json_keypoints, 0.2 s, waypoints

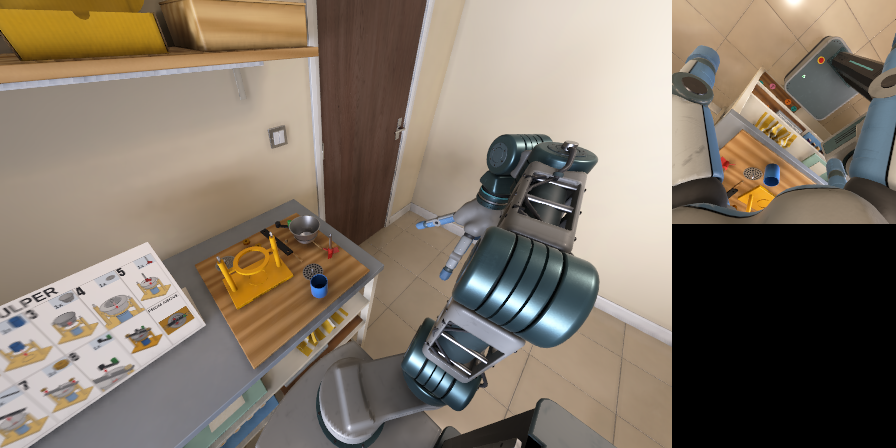R 50 -390 271, 0 0 -100, 0 100 0, 160, tips 0 -93 158, 123 0 139, 0 93 158, -123 0 139. Base. Camera 0 104 702, 54 -52 -66, -70 -72 0
{"arm": {"points": [49.4, -390.1, 391.3, 49.6, -480.3, 271.4, 49.8, -299.9, 271.3], "thumb": [0.0, -93.0, 157.6], "index": [123.4, 0.0, 138.7], "middle": [0.0, 92.9, 157.7], "ring": [-123.4, 0.0, 138.8]}, "base": [0.0, 0.0, 0.000]}

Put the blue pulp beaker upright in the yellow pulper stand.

{"arm": {"points": [70.7, -368.4, 378.6, 74.8, -450.3, 258.6, 74.9, -286.3, 258.7], "thumb": [0.0, -80.9, 157.7], "index": [124.3, 0.0, 137.9], "middle": [0.0, 80.9, 157.7], "ring": [-124.3, 0.0, 137.9]}}
